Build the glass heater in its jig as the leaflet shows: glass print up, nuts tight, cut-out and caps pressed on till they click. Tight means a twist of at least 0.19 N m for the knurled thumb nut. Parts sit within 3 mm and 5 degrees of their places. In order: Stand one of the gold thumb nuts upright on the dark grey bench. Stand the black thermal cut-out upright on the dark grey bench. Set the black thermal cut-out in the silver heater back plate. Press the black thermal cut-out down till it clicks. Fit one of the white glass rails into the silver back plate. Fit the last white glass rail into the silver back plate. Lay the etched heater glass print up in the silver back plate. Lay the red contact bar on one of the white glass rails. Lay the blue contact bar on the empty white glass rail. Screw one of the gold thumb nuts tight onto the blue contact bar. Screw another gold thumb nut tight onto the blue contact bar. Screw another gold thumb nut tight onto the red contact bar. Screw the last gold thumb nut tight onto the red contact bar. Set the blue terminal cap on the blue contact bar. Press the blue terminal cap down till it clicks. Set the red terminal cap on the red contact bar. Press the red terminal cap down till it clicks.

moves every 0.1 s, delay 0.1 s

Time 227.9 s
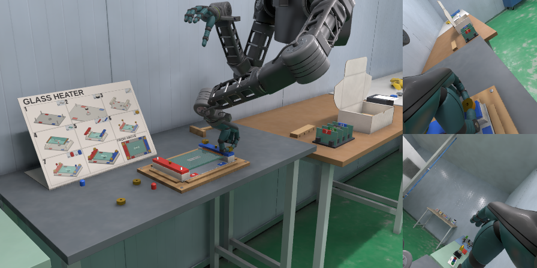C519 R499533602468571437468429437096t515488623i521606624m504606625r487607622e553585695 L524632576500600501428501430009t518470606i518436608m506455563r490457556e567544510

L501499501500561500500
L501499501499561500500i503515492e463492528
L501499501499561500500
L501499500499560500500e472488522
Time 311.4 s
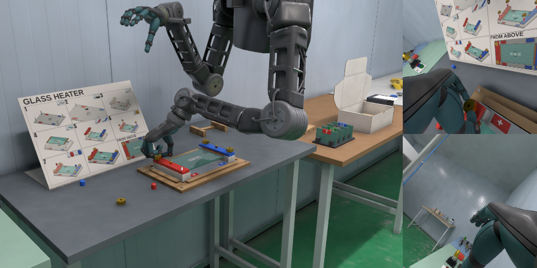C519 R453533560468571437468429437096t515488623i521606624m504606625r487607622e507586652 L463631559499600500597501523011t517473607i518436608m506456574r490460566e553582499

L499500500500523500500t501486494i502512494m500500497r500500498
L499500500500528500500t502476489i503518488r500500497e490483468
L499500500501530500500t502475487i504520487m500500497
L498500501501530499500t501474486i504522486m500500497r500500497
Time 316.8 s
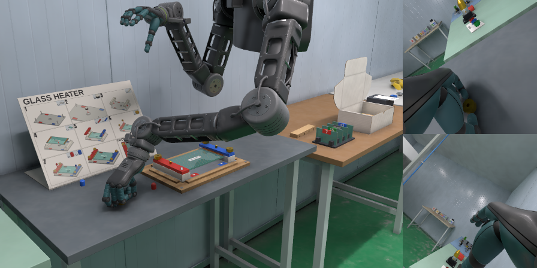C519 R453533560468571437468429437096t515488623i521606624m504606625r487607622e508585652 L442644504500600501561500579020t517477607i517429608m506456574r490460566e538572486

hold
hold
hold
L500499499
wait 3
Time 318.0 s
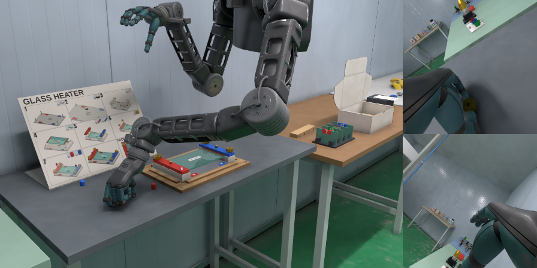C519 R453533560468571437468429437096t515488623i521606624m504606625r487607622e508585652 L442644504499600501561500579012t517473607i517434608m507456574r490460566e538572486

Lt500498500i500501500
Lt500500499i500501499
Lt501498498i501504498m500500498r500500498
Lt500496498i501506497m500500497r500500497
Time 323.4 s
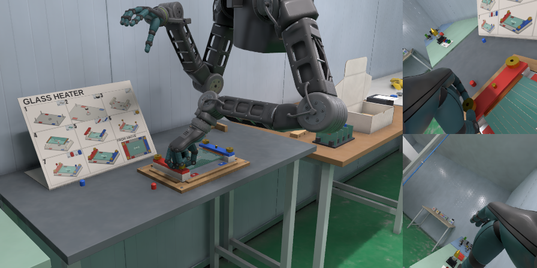C519 R453533560468570437468429437096t515488623i521606624m504606625r487607622e508586652 L484631537500600499592500538009t517470606i518438607m507455563r490457556e573572484

L498500501501559500500
L498500501501552500500t501488495i502513494
L499500502502545499500
L499500502501541499500t501489495
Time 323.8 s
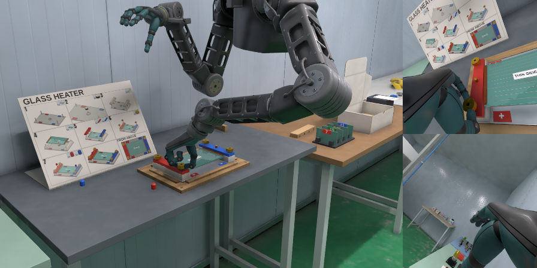C519 R453533560468570437468429437096t515488623i521606624m504606625r487607622e508586652 L483631537500600499588500452009t518470607i518438608m507455562r490457555e561551462

L499500501501539500500i503512494
L499500501501537500500i502512494
L500500502501536499500t500490495e467486495
L500500502500538499500i502511495
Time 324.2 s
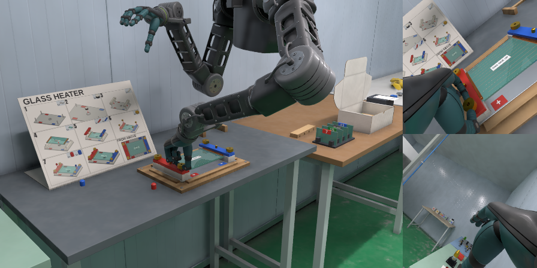C519 R453533560468570437468429437096t515488623i521606624m504606625r487607622e508586652 L482631538500600500556500417009t518470607i518437608m507455562r490457555e552545459

L500500502500540499500t500491496i502511495
L501500502501542500500
L501500502501548499500
L501500502500555499500
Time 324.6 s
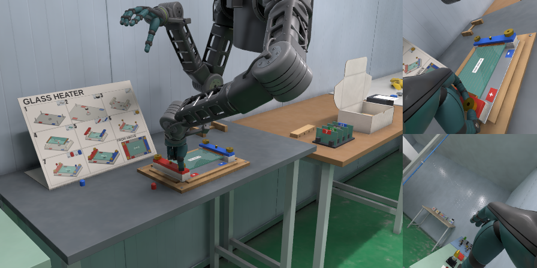C519 R453533560468571437468429437096t515488623i521606624m504606625r487607622e507586652 L482632538500600500505500400009t518470607i518437608m507455562r490457555e540544460

L501500502500560500500e455509523
L502500501500561500500
L502500500500560500500
L502500500500560500500t500491496
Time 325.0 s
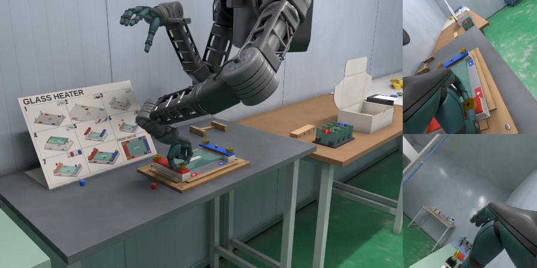C519 R453533560468570437468429437096t515488623i521606624m504606625r487607622e508585652 L483632539499600500431500428009t518470607i518437608m507455562r490457555e523547469

L502500500500560500500e460497527
L502500499499560500500e461491526
L501500498499559500500
L501500498500556500500
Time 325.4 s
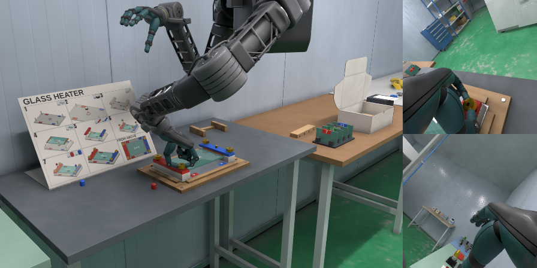C519 R453533560468571437468429437096t515488623i521606624m504606625r487607622e507586652 L484632539499600501400499504009t518470607i518437608m507455562r490457555e508547479

L500500498500538499500
hold
L499500499499503500500
hold
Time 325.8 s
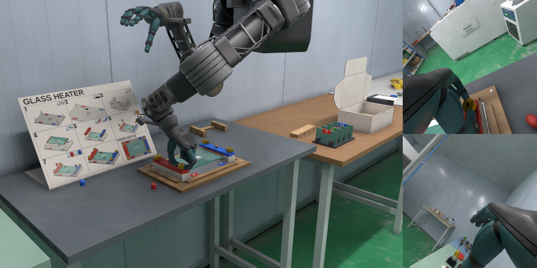C519 R453533560468571437468429437096t515488623i521606624m504606625r487607622e507586652 L484632539500600500417500556009t517470607i518437608m507455562r490457555e501545485

hold
L499500499501493500500t501493497i502509496
L499500500501484500500t500497499i501504499
L499500500500466501500t500501500i500499500e511502489
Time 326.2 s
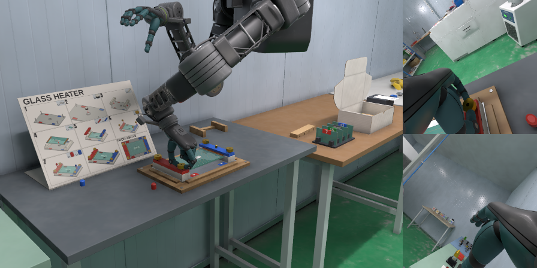C519 R453533560468571437468429437096t515488623i521606624m504606625r487607622e507586652 L484632539500600500416500555009t517470607i518437608m507455562r490457555e501545485

L499500500500450501500t500503501i499497500
L499501500500441500500t500504501
L499501500501439500500t500503500
L498500501501439500500e536500472
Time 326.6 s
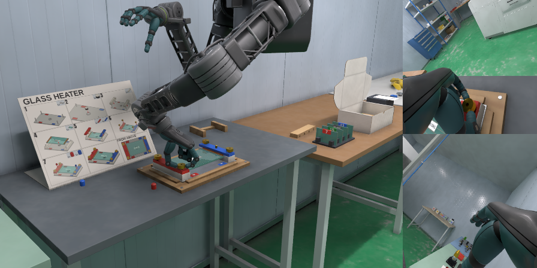C519 R453533560468570437468429437096t515488623i521606624m504606625r487607622e507586652 L484632539499600499400499498013t516473608i517434609m507455562r490457555e508547479

L498499500500439500500t501499499i500499499m500501505r500502504
L498499499500439500500m500501506r500501505
L499500499500439501500m500500507r500501506
L500500499501439501500m500500506r500501505e545489475
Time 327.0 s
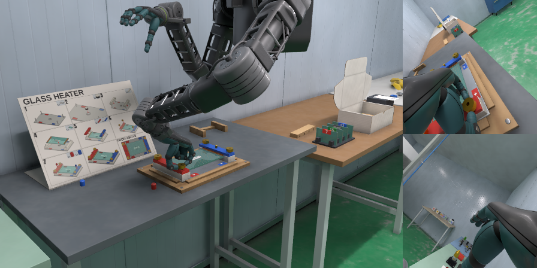C519 R453533560468570437468429437096t515488623i521606624m504606625r487607622e508585652 L483632539500600499436499423014t517474607i517433608m507456566r490458559e524547468

L499500499501441501500m500500505r500501505
L499500499501447501500
L500499500501454501500m500500502e535497491
L501499500501458501500r500500501e538508498
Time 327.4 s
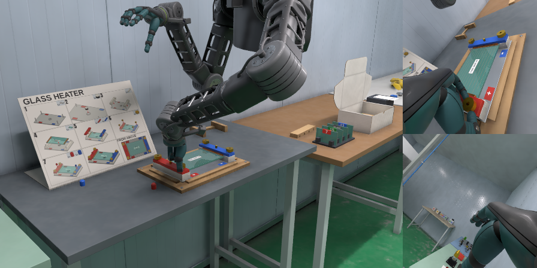C519 R453533560468570437468429437096t515488623i521606624m504606625r487607622e507586652 L482632538500600499511499401014t517473607i517433608m507456573r490459565e540542459

L501500500500460500500e540515503
L501500499500462500500
L500500500500462501500
L500500500500460501500e534524516
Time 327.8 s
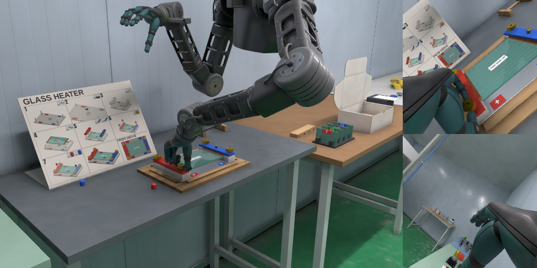C519 R453533560468571437468429437096t515488623i521606624m504606625r487607622e507585652 L483632538501600500563499422014t517473607i517433608m507456574r490459566e555547460

L501500500500456501500
L501500500499452500500
L500500500499447500500
L500500500499442501500
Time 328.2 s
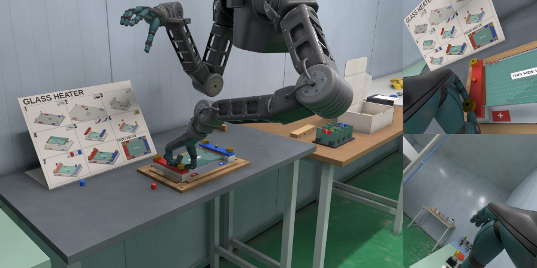C519 R453533560468571437468429437096t515488623i521606624m504606625r487607622e507586652 L483632538501600500596499472014t517474607i517433608m507456574r490459566e568558468

L501501501499440501500e522548567
L502500501499439500500t500499499
L501500501499439500500
L502500502499448500500e494529569
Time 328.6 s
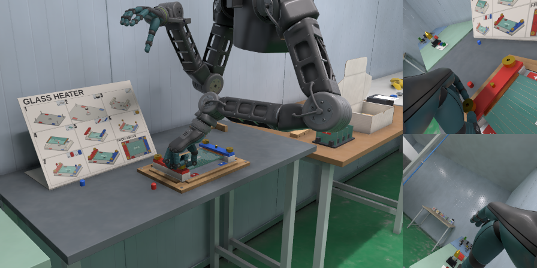C519 R453533560468571437468429437096t515488623i521606624m504606625r487607622e507585652 L483632537500600501586500551014t517474607i517433608m507456574r490459566e578576493

L501500503499470500500
hold
L500500499499499499500
hold
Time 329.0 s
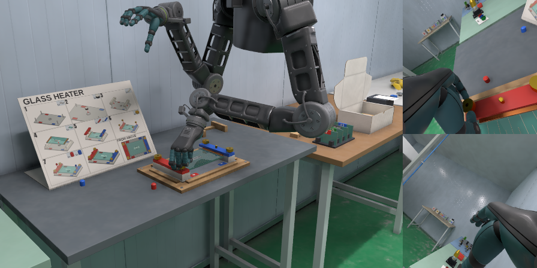C519 R453533560468571437468429437096t515488623i521606624m504606625r487607622e507585652 L484631537499600500552500585013t517473606i517433608m507456574r490459566e577583511

hold
Lt500500501
Li500504500
L500500499500505500500i501505500
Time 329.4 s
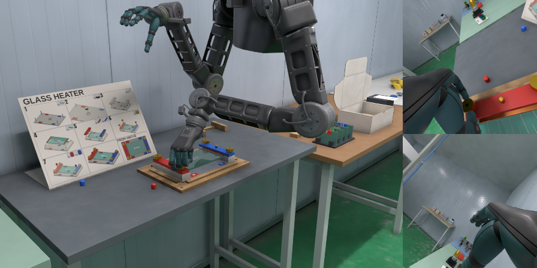C519 R453533560468571437468429437096t515488623i521606624m504606625r487607622e508585652 L484632537500600500553500585014t517473606i517433608m507456574r490459566e576584511

L500499498501512500500i501505500
L500499497501528500500t501492497i501506497m500500499r500500499
L499499498500546500500t502482492i503513492m500500497r500500497e504474439
L499500499500557500500t502474486i504519486
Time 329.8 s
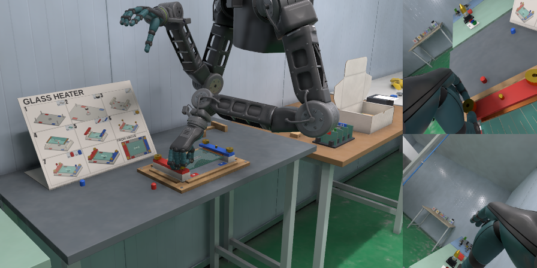C519 R453533560468571437468429437096t515488623i521606624m504606625r487607622e508585652 L484631537500600501568500574011t518473607i518437608m507456574r490459566e578581504

L498499499501560500500t502476488i504519488m500500497r500500497
L498499500501560499500i503520488m500500497r500500497e478450431
L499499500501560499500m500500497
L499499500501555499500t501479489i504519489m500500497r500500497
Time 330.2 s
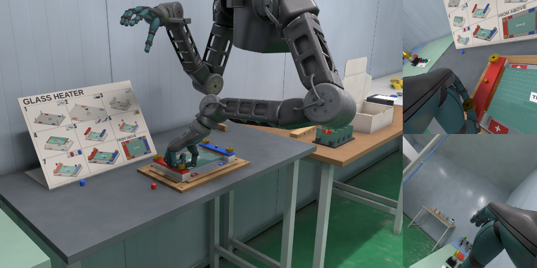C519 R453533560468570437468429437096t515488623i521606624m504606625r487607622e507586652 L483632537500600500600500501009t519470607i518437607m507456570r490459562e574565476

L499499500501548500500t501481490i504517490m500500497
L499499500501543500500t500483491i503516491m500500497r500499497
L499499500501540500500t500484492m500500497
L499498500501539499500t500485492i503515492r500499498
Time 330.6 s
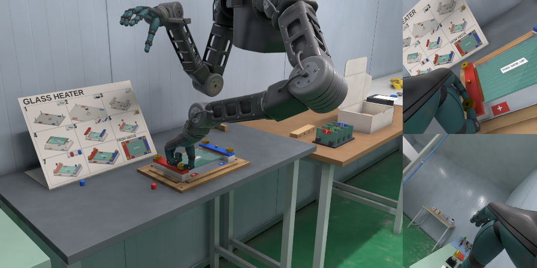C519 R453533560468570437468429437096t515488623i521606624m504606625r487607622e508585652 L483632537500600499577499436007t519469606i518437607m507456566r490459558e560550462

L499499500501538499500t500486493i503514493m500499498r500499499
L499499500501540500500r500499499
L499499500500542500500t500487493
L500499501500546500500t500487494i502513493
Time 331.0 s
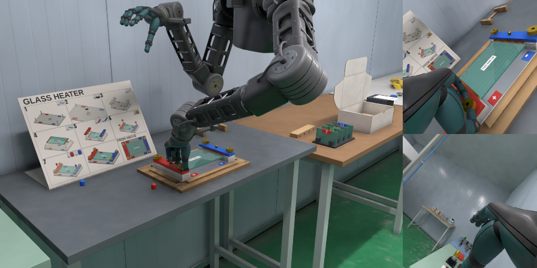C519 R453533560468571437468429437096t515488623i521606624m504606625r487607622e508585652 L483632538500600500532500405008t518469606i518436608m507455563r490458556e548545459

L500499501500552499500
L501499501500557499500
L501499501500560499500
L501499501500560499500t501488494
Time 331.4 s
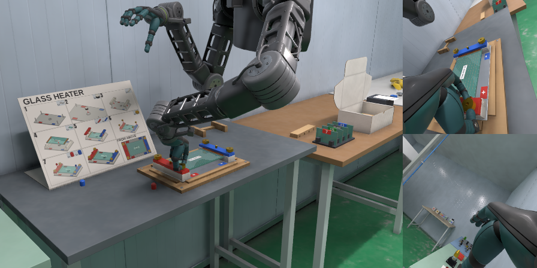C519 R453533560468571437468429437096t515488623i521606624m504606625r487607622e508585652 L483632538499600499454499411008t517469607i518436608m507455563r490457556e530550467

L502499500500560499500e456504526
L502499500500560500500
L502499499500560500500
L502499499500559499500
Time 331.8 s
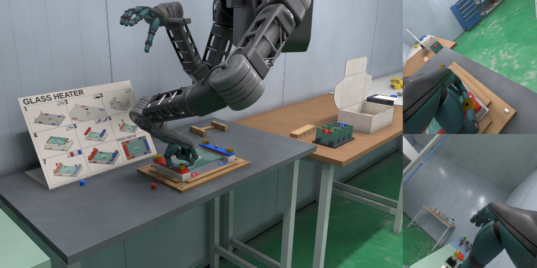C519 R453533560468571437468429437096t515488623i521606624m504606625r487607622e508585652 L483632539499600500406499467009t517470606i518436608m507455563r490457556e517552475

L502499498500559499500e471493520
L502498498500554500500
L501498498500534500500
L501498498499513500500
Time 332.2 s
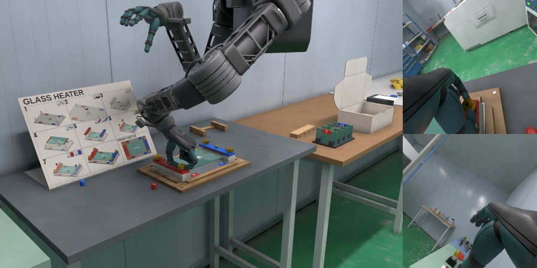C519 R453533560468571437468429437096t515488623i521606624m504606625r487607622e507586652 L484632539499600500411499546009t517470606i518437608m507455563r490457556e506550484

hold
L501498498500499500500
L500499498500497500500t501491496i501509496
L500499498500492500500t500497499i500503499
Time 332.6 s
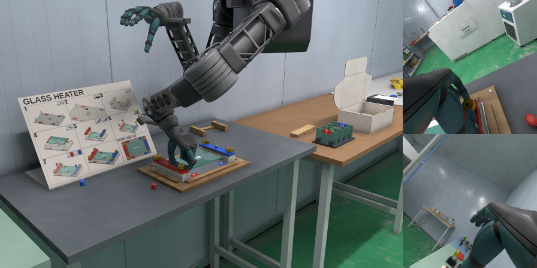C519 R453533560468571437468429437096t515488623i521606624m504606625r487607622e507586652 L484632538499600500418500557009t517470606i518437608m507455563r490457556e505549485

L500499499500483500500t500501500i500499500
L500499499501465500500t500503500i500497500
L500500500501449500500i500498499
L500500500500440500500
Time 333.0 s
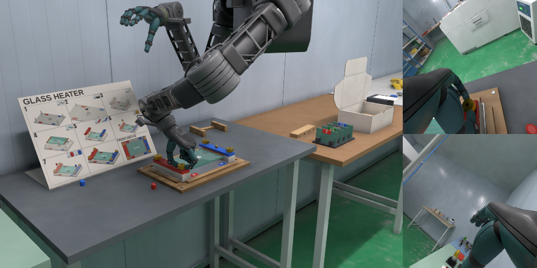C519 R453533560468571437468429437096t515488623i521606624m504606625r487607622e507586652 L484632538500600500407500536012t517472607i518435608m507455563r490457556e507550483

L499500501500439500500e531502476
L498500500500439501500
L498500499500439501500
L499500499500439500500i500499500m500501503r500501503
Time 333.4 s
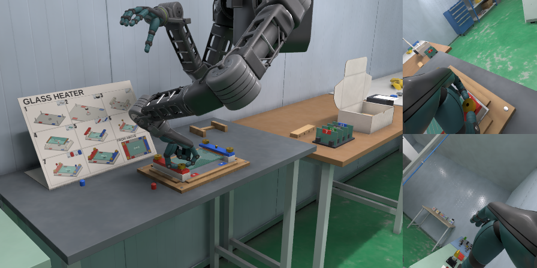C519 R453533560468571437468429437096t515488623i521606624m504606625r487607622e507586652 L483632539500600499411499455014t517473607i518434608m507455563r490457556e519552474

L499500499501440500500
L498500499501440501500m500501503r500501503e545487476
L499500498500441501500m500500505r500501504
L499499499500446501500m500500505r500501504
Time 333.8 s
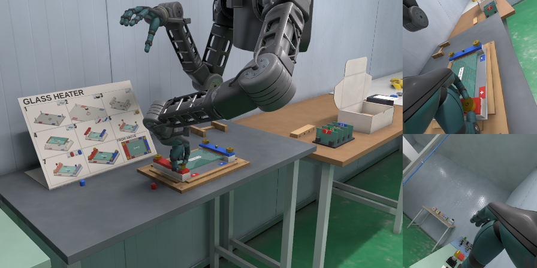C519 R453533560468570437468429437096t515488623i521606624m504606625r487607622e507586652 L483632538501600499484499401014t517473607i518433608m507456566r490459559e541547462

L500499500501451501500m500500505r500501504e539497493
L500499500501455501500i500501500e540506499
L501500499500459501500r500500502
L500500499500461501500m500500502
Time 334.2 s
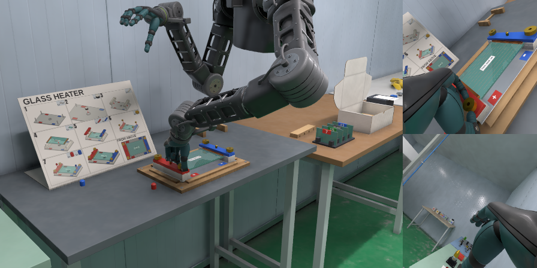C519 R453533560468570437468429437096t515488623i521606624m504606625r487607622e508585652 L483632537501600499543499410014t517473607i518433608m507457572r490460564e552547460

L500499500500460501500r500500501e533517513
L501501500500457500500r500500501
L501501501500453501500
L500500500499448501500r500500501
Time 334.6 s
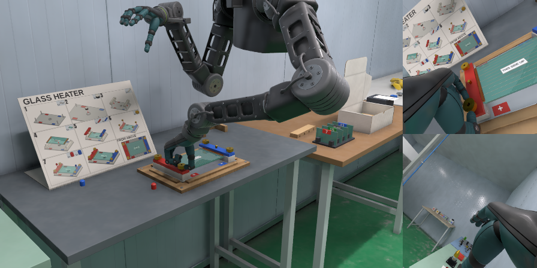C519 R453533560468570437468429437096t515488623i521606624m504606625r487607622e507585652 L483632537501600500585499447013t517473607i518433608m507457574r490460565e565554465

L501500499499443501500
L501500500499440500500
L501500500499439500500t501500499
L501500501499439500500e506539583
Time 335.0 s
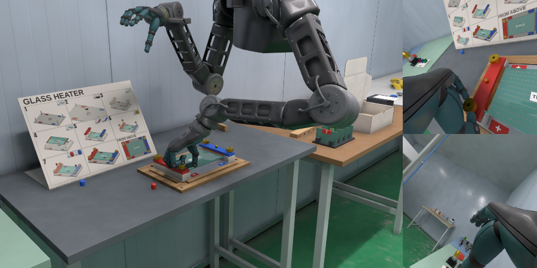C519 R453533560468571437468429437096t515488623i521606624m504606625r487607622e507585652 L483632537500600501598499521013t517473607i518433608m507457574r490460566e580571487

L501500502499441500500t501499499
L501500502499459500500
L500500502499482500500
L500500499499496499500
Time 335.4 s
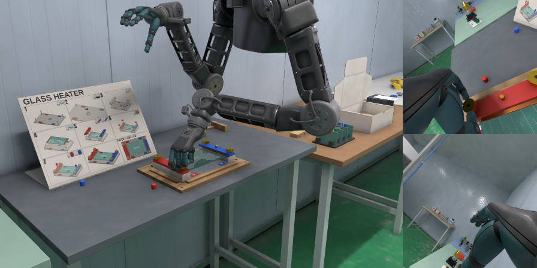C519 R453533560468571437468429437096t515488623i521606624m504606625r487607622e507586652 L484631537499600501556499583013t517473606i518433608m507457574r490460566e581583517

hold
hold
L499500500500506500500t499500500i500503500
L499500500500515500500i500505500
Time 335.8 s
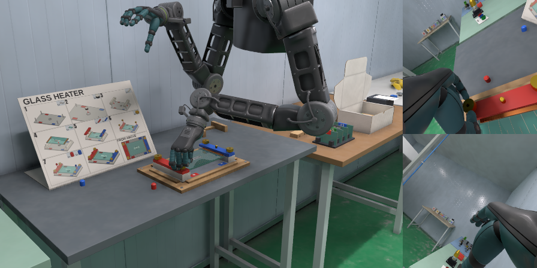C519 R453533560468571437468429437096t515488623i521606624m504606625r487607622e507586652 L484631537500600501553500585013t518473606i518433608m507457574r490460566e581584518

L499500499500532500500i500502500
L499500499500549500500t501493498i501505497m500500499r500500499e504476432
L499500499500558499500t502483493i503513492m500500497r500500497
L499500499501560499500t502475488i504520487e484458418
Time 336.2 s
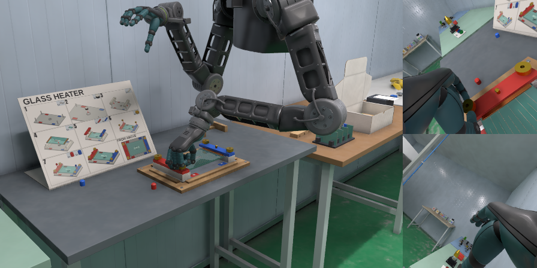C519 R453533560468571437468429437096t515488623i521606624m504606625r487607622e507586652 L484632537500600500582500557011t517473606i518436607m507457574r490460566e583579503

L498500500501560500500t502476488i504520487m500500497r500500497
L498500500501559500500t503475487i504522487m500500497r500500497
L498500501501554500500t502476487m500500497
L499500500501548499500i504521487m500500497r500500497
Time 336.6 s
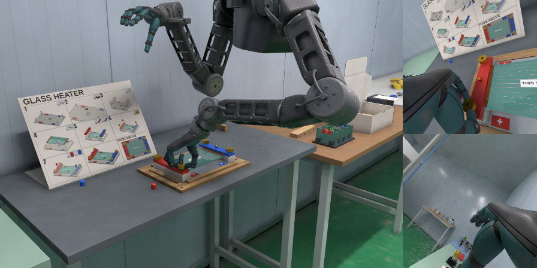C519 R453533560468570437468429437096t515488623i521606624m504606625r487607622e507586652 L483632537500600499597499476009t518471606i518436607m507456570r490460562e573562473

L499500500501544499500t502478488i504520488m500500497
L499500500501542500500t502479489i504519489m500500497r500499497
L499500500501540500500t501480489i503518489m500500497
L499500500501541499500t501482490i503517490r500499498
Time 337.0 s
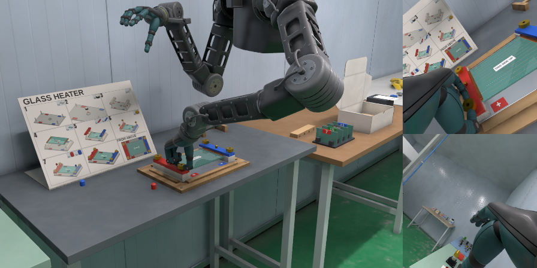C519 R453533560468570437468429437096t515488623i521606624m504606625r487607622e507586652 L483632538500600499563499423009t518470607i518436608m507456566r490459559e558549461

L500501501500543499500m500499498r500499498
L501501501500546499500t501483491i497516491
L502501501500550499500m500499499r500499499
L501500501500555500500t503483491
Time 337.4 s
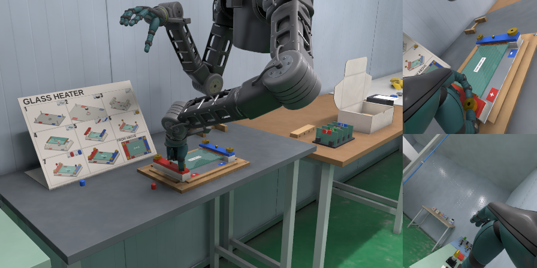C519 R453533560468570437468429437096t515488623i521606624m504606625r487607622e507586652 L483632538500600499509499400009t517470607i522436608m507456563r490458556e546549462

L500500501500559500500
L501500501500560500500
L501500501500561499500t501485492i503516491
L502500500500560499500e457502526
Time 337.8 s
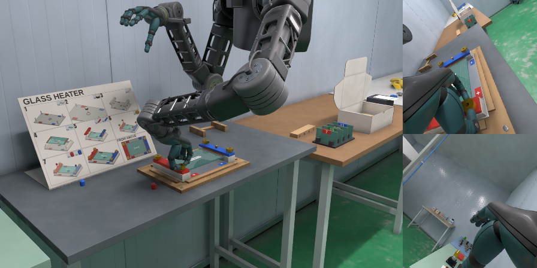C519 R453533560468571437468429437096t515488623i521606624m504606625r487607622e507586652 L483632538499600500434499425010t518470607i517436608m507455563r490457556e530553470

L502500500500560500500
L502500499500560500500
L502500499499560500500
L502500498499559500500
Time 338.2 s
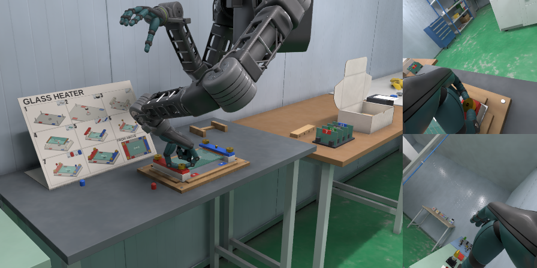C519 R453533560468571437468429437096t515488623i521606624m504606625r487607622e508585652 L484632539500600500400500500010t518470607i517436608m507455563r490457556e514554480

L502500498500542500500e483492509
L501500498500519500500
L501500498500504500500
hold
